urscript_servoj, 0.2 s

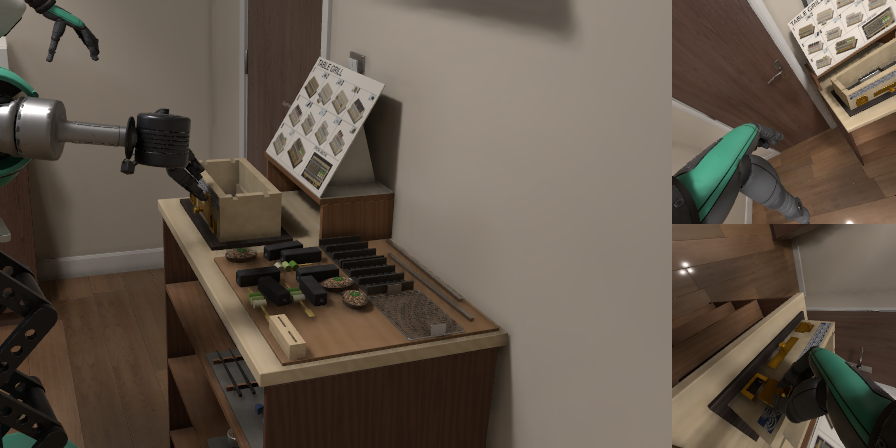R joints 91 29 -98 107 47 -58 -7, 518 8 931, 59 -32 -74, 17 95 -28, 2, tips 16 34 124, 17 56 126, 7 45 63, -10 43 57, -22 42 51. L joints 77 111 -45 108 104 -78 3, 364 498 1189, 0 0 -100, -100 0 0, 96, tips 15 12 123, 21 -106 124, 4 -106 125, -13 -107 122, -28 -104 102. Torso joints 274. Base. Camera -166 -1660 1525, 51 79 -34, 85 -52 5
servoj([1.5846, 0.5128, -1.7142, 1.8683, 0.8252, -1.0121, -0.1180]) # right
rq_move(250) # right
set_thumb([0.016, 0.034, 0.124]) # right
set_index([0.017, 0.056, 0.126]) # right
set_middle([0.007, 0.045, 0.063]) # right
set_ring([-0.010, 0.043, 0.057]) # right
set_little([-0.022, 0.042, 0.051]) # right
servoj([1.3512, 1.9299, -0.7774, 1.8832, 1.8155, -1.3617, 0.0547]) # left
rq_move(0) # left
set_thumb([0.015, 0.012, 0.123]) # left
set_index([0.021, -0.106, 0.124]) # left
set_middle([0.004, -0.106, 0.125]) # left
set_ring([-0.013, -0.107, 0.122]) # left
set_little([-0.028, -0.104, 0.102]) # left
set_torso([0.274])
set_base([0.000, 0.000, 0.0000])

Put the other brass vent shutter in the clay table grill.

servoj([1.6011, 0.4566, -1.7481, 1.8529, 0.7745, -1.0878, -0.1231]) # right
rq_move(255) # right
set_thumb([0.016, 0.040, 0.123]) # right
set_index([0.017, 0.050, 0.124]) # right
set_middle([0.007, 0.045, 0.064]) # right
set_ring([-0.010, 0.043, 0.056]) # right
set_little([-0.021, 0.041, 0.052]) # right
servoj([1.3513, 1.9305, -0.7787, 1.8820, 1.8163, -1.3609, 0.0531]) # left
set_base([0.000, 0.000, -0.0001])
